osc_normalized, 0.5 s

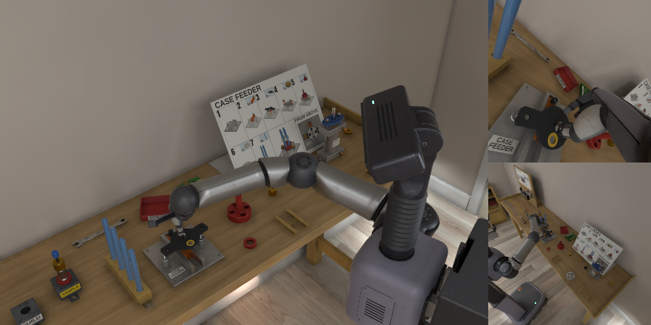R 616 50 112, -1 0 -100, 81 -59 -1, 11, tips 12 23 104, 14 56 105, 6 37 62, -8 34 55. Base. Camera -138 742 1079, 48 -64 -60, -81 -59 -3

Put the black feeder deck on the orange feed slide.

[-0.020, -0.057, 0.009, 0.002, -0.015, 0.356, 0.75, 0.000, 0.000, 0.000, -0.006, -0.005, 0.001, 0.000, 0.000, 0.000, 0.000, 0.000, 0.000, 0.000, 0.000, 0.000]
